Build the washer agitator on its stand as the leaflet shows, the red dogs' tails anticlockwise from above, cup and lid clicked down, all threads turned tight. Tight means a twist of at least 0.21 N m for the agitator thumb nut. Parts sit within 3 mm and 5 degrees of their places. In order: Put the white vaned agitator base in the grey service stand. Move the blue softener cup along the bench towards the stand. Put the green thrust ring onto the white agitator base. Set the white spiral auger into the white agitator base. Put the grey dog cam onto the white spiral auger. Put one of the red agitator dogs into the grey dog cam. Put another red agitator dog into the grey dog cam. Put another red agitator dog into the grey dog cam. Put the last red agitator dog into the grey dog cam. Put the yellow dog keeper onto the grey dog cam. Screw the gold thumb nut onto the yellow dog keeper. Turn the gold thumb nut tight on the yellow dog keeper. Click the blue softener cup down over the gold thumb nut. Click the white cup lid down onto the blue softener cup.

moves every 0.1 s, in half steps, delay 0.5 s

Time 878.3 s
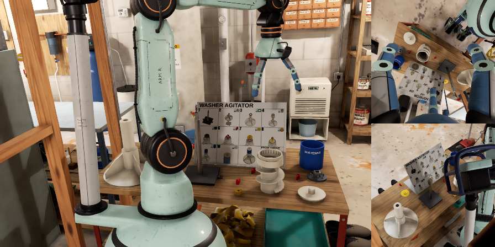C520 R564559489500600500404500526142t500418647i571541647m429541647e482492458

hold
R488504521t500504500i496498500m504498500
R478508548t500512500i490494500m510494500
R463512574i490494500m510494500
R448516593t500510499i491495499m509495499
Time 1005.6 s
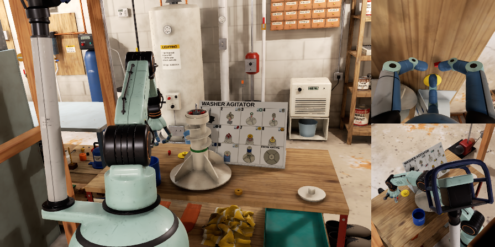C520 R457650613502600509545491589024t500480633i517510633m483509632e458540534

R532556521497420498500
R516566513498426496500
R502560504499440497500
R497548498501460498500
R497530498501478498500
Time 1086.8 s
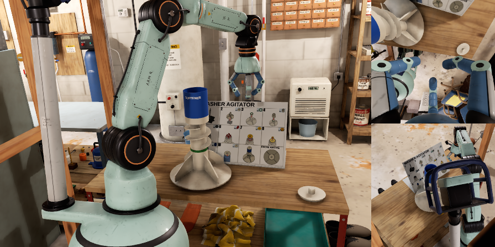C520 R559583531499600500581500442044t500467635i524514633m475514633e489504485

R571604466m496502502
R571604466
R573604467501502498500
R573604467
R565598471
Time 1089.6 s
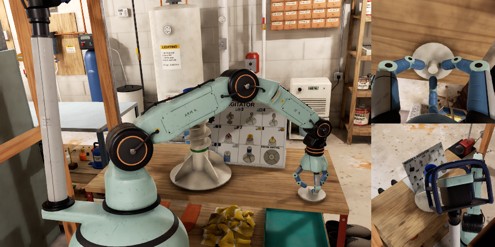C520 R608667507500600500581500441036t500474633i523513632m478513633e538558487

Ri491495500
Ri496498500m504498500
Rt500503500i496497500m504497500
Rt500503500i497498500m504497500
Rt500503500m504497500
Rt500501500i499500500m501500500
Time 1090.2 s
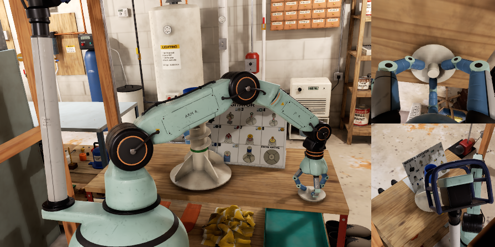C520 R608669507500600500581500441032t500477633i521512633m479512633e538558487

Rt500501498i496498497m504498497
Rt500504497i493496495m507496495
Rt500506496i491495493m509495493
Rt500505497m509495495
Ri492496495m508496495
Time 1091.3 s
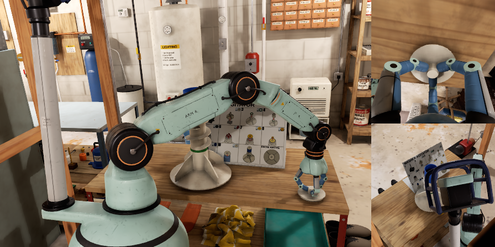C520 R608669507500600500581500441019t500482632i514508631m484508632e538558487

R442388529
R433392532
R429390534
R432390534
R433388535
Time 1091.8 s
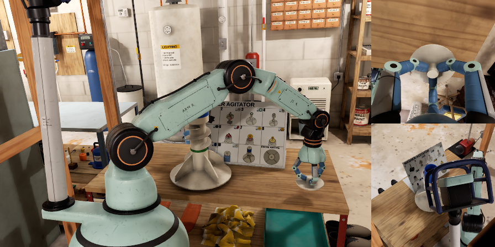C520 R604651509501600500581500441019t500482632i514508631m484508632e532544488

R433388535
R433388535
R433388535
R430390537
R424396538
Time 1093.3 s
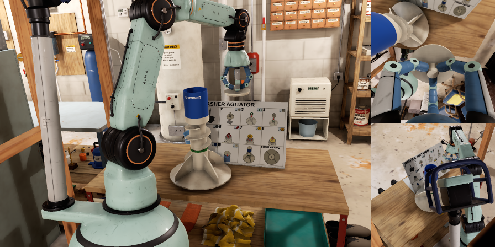C520 R539570542501600500581499442019t500482632i514508631m484508632e475499482

R441500530
R459504521
R479502510
R493500503
hold
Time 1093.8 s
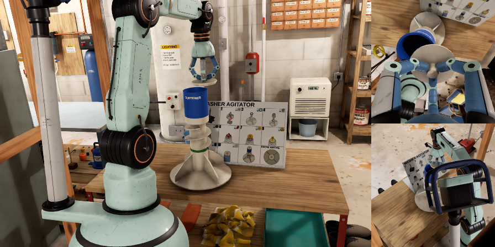C520 R512564555501600500581499442019t500482632i514508631m484508632e467497480

hold
hold
hold
hold
R500502500
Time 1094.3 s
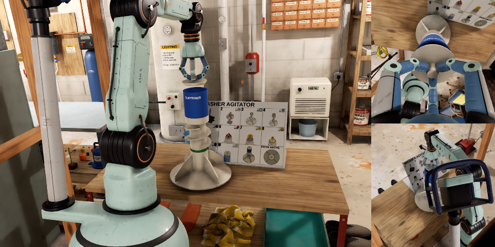C520 R506565558500600500581500442019t500482632i514508631m484508632e466496480

R500506500
R500510500
R500510500
R500510500
R500510500
R500510500
R500510500502500501500
R500510500
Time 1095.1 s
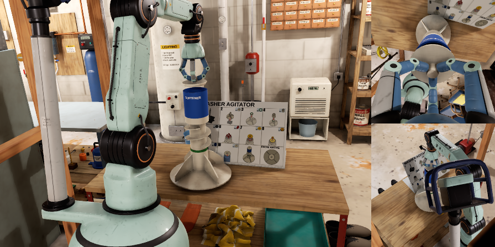C520 R506566558500600500581500442019t500482632i514508631m484508632e466497480

R500510500
R500510500
R500510500
R501510498
R500510500
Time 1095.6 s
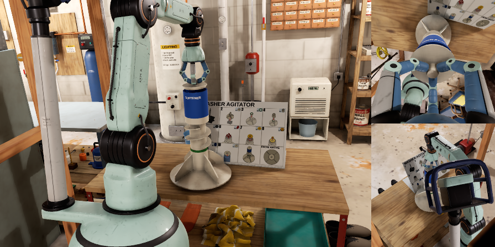C520 R506569558500600501581501442019t500482632i514508631m484508632e466497480

R500508500
R500508500
R500508500
R500500500
hold
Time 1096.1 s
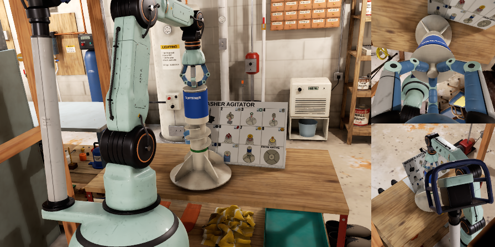C520 R506572558500600501581501442019t500482632i514508631m484508632e466497481

R500500500
hold
hold
hold
R500504500
R500508500
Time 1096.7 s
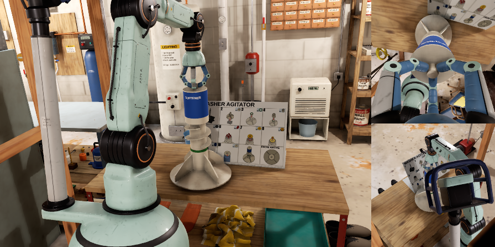C520 R506573558500600501581501442019t500482631i514508631m485508631e466497481

R500510500
R500514500i493496497m507495496
R500516500
R500518500
R500518500
Ri492496496m508496497
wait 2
R499508502
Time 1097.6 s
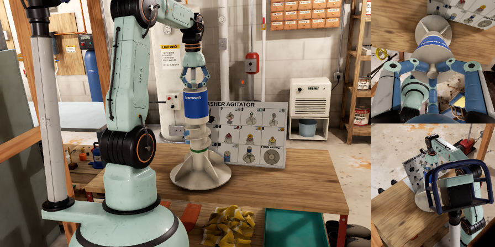C520 R506574558500600501581501442019t500482631i515508631m484508631e466497481

R499502502
R500498500
R500494500
hold
hold
Rm509496494
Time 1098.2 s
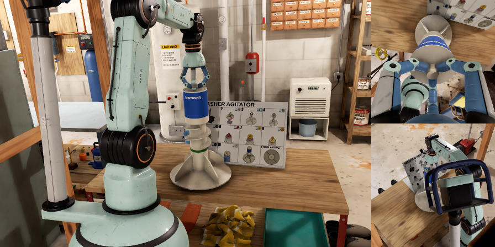C520 R506574558500600501581501442019t500482631i515508631m484508631e467497481

hold
Rt500504498i494497496m507497496
Rt500501499i498499499m502499499
Rt500499500i501501500m499500500
Rt500497500i503502500m497501500
Rt500495500i504502500m496502500
Rt500491500i509505500m492505500
Rt500494500i507505500
Rm496503500
R500496500
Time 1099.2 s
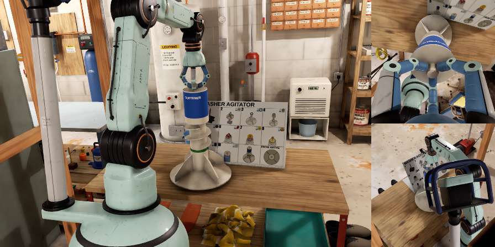C520 R506573558500600501581501442023t500480632i516509632m483509632e466497481

R500474500
R500450500
R500432500
R500422500
R500424500
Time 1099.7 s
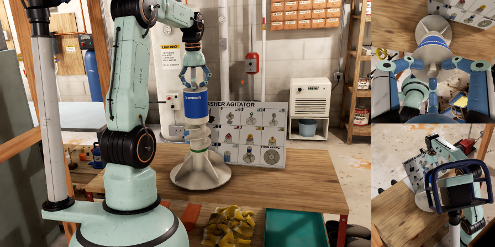C520 R506572558500600501581501442039t500472632i524514632m476514632e466497481

R500430500
R500446500
R500462500
R500480500
hold
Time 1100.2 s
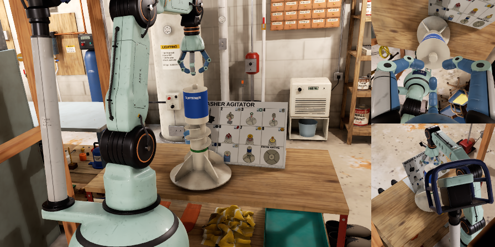C520 R506554558500600501581501442040t500472632i524514632m476514632e466496480

hold
hold
hold
hold
hold
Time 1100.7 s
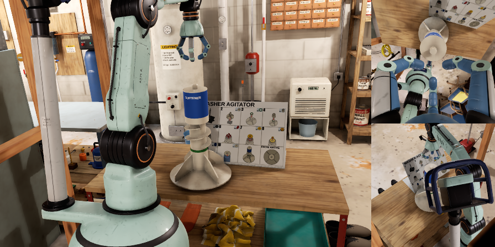C520 R506545558500600501581501442040t500472632i524514632m476514632e467497481

hold
hold
hold
hold
hold
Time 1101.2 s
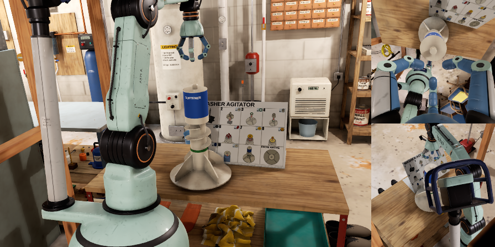C520 R506545558500600501581501442040t500472632i524514632m476514632e467497481

hold
hold
hold
hold
hold
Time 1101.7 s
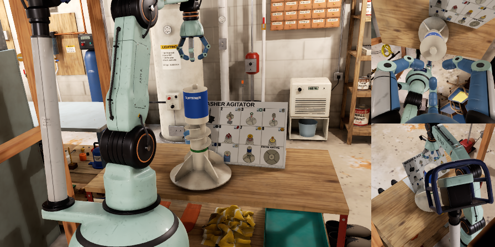C520 R506545558500600501581501442040t500472632i524514632m476514632e467497481

done
